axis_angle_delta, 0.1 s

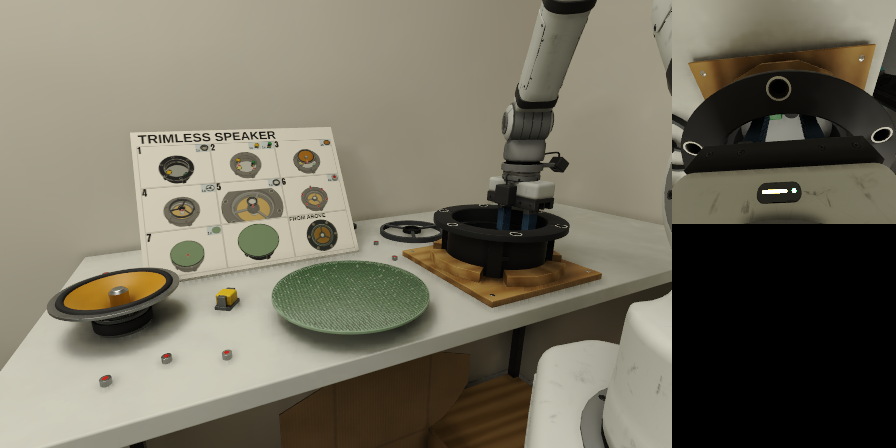R 234 -514 45, -1 0 -100, -81 59 1, 43. Camera 174 239 276, 51 -82 -27, -85 -52 -2

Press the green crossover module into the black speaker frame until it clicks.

position: 0.0 0.0 -0.3; gripper: 3.3
